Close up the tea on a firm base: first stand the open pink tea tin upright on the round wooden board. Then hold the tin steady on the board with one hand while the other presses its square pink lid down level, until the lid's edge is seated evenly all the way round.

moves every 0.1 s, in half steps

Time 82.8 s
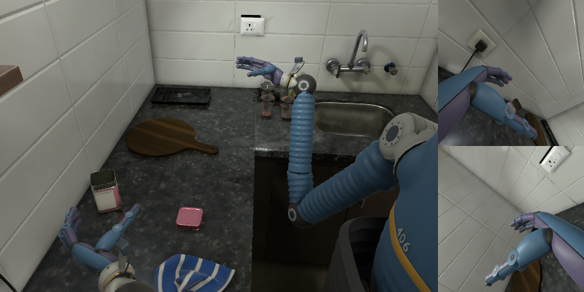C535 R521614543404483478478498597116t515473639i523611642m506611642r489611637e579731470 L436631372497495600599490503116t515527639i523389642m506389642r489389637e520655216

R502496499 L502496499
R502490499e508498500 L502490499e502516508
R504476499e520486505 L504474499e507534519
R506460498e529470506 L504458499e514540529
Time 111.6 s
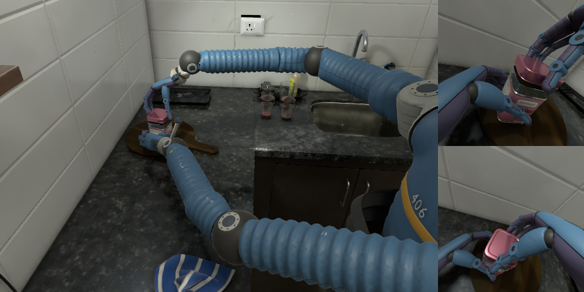C535 R439655527483594469409497541082t515490643i523586642m506587642r489586637e592609548 L439678524507541591600501492080t515506644i523412642m506410642r489409638e510640362

L503496497
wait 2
R501498498
R502500499499498498500
R502504499
R501506498 Lt499484503r500503500
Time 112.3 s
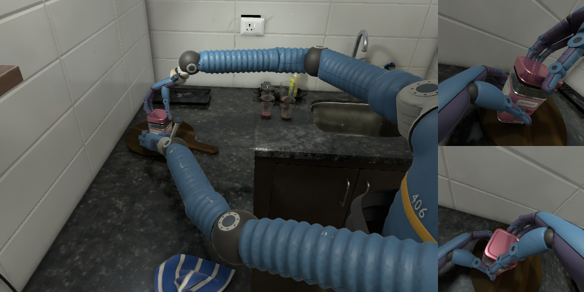C535 R439656527484594469409498540082t515490643i523586642m506587642r489586637e592609548 L439678524507541591600501492080t515506644i523412642m506410642r489409638e510640362

R501508496 L503498497
R501506498
R503506497
R503508497
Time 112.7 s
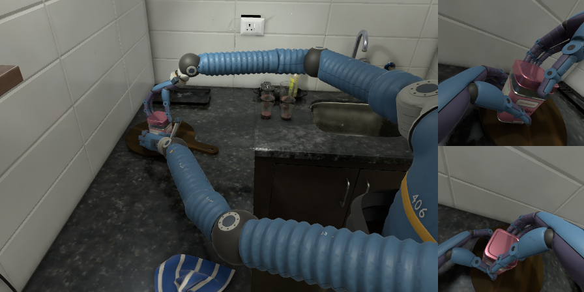C535 R439658527484594469409498540082t515490643i523586642m506587642r489586637e592610547 L439678524507541591600501492079t515505644i523412642m506410642r489409638e510640362

R501508498
R501508498
R501508498
R501508498
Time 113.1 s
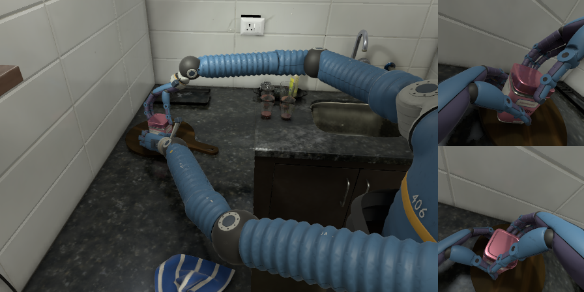C535 R439661527484594469409498540082t515490643i523586642m506587642r489586637e592610547 L439678524507541591600501492079t515505644i523412642m506410642r489409638e510640362

R501506498
R501496498 L503496497
R501494498
hold
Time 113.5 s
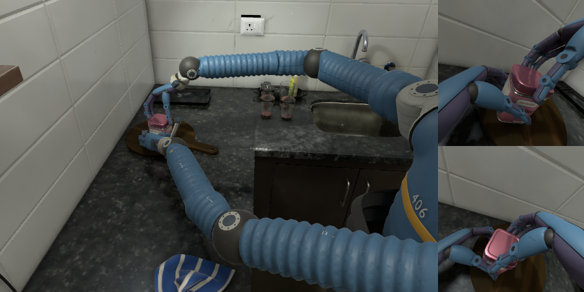C535 R438661527484594469409498540082t515489643i523585642m506587642r489586637e592611547 L439678524507541591600501492079t515505644i523412642m506410642r489409638e510640362

hold
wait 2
R503500497t499509502i500495500
R503504497t499517503i500490499m500495499r500497500 L503498497
R503506497t499526504i500485498m500492499r500496500
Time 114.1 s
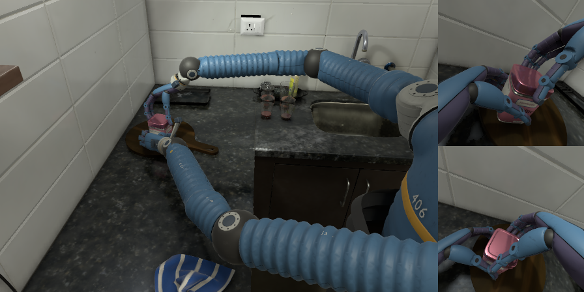C535 R439661527484594469409498540081t515490643i523585642m506587642r489586637e592611547 L439678524507541591600501492079t515505644i523412642m506410642r489409638e510640362

R501510498
R501514498
R501516496r500496500
hold
hold
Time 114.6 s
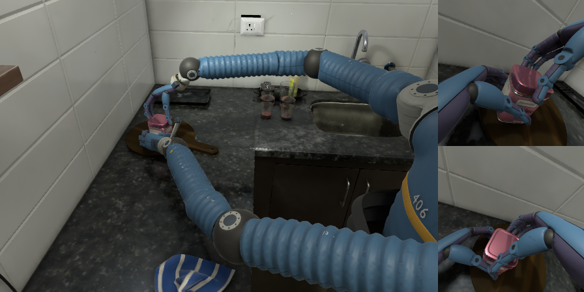C535 R438661527484594469409498540081t515490642i524585642m506586642r489585638e591611547 L439678524507541591600501492079t515505644i523412642m506410642r489409638e510640363

hold
R503512497
R503508497t500522504i499489499m500494499r500497500 Lt500489501i499510499m500506499r500502500
Rt500507502i499496500m500498500r500499500 Lt500496501i500503500m500502500r500501500
Rt500499501i500501500m500501500r500501500 Lt500500501i500499500m500499500r500499500
Rt499499502 Lt500499502
R501506496t500505502i500501500m500501500r500501500 Lt500499499i500499500m500499500r500499500
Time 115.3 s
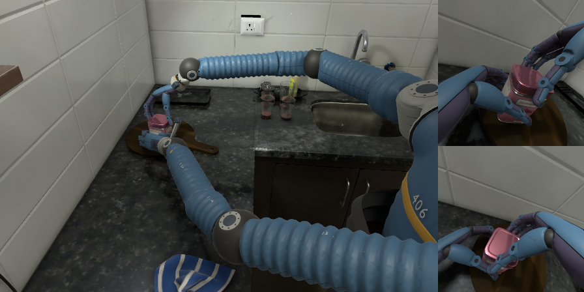C535 R439662527485594469408498540086t516487642i524587642m506588642r489586638e592611547 L439678524507541591600501492082t515506645i523410642m506409642r489408638e510640363

Rt499500499m500501500r500501500 Lt500497499i500499500m500499500r500498500
Rt499500499i500503500m500503500r500503500 Lt500501498i500497500m500497500r500496500
Rt499494498i500509500m500509500r500509500 Lt500508498i500491500m500492500r500493500
Rt499495499i499513500m500510500r500511500 Lt500515496i500490500m500492500
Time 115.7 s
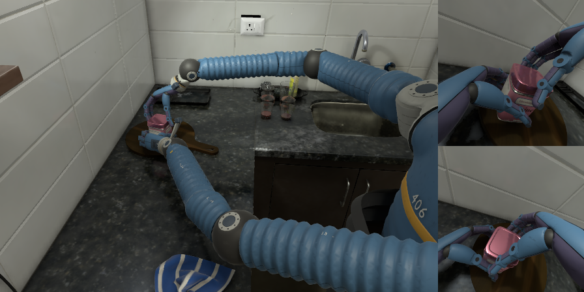C535 R438663527485594469409498540092t515484641i524590642m506592642r489590638e592611547 L439678524507541591600501492089t515509642i523406642m506405642r489404638e510640362

R503496497t499492497i499509500m500507500 Lt500510497i500494500m500495500
Rt500497500i499503500 Lt500503500i500499500m500500499
Rt500502501i500499500 Lm500501500
R501492498t500503501m499499500 L503494495i500501500m500501500
